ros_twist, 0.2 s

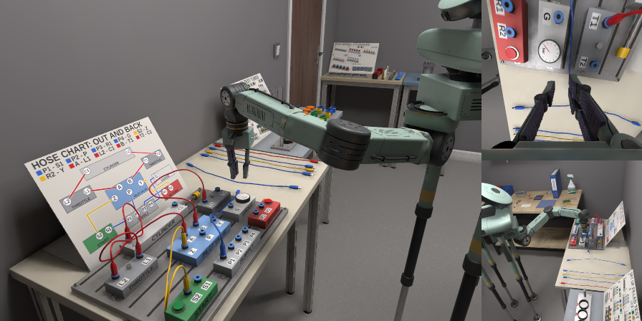R 749 -89 113, -2 -5 -100, 95 -33 0, 24. Base. Camera 743 890 579, 0 -92 -40, -100 1 -3

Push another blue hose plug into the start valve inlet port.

twist: {linear: {x: 0.030, y: -0.149, z: -0.129}, angular: {x: -0.46, y: 0.14, z: 0.56}}
gripper: {position: 0.024}
cmd_vel: {linear: {x: 0.000, y: 0.000}, angular: {z: 0.00}}
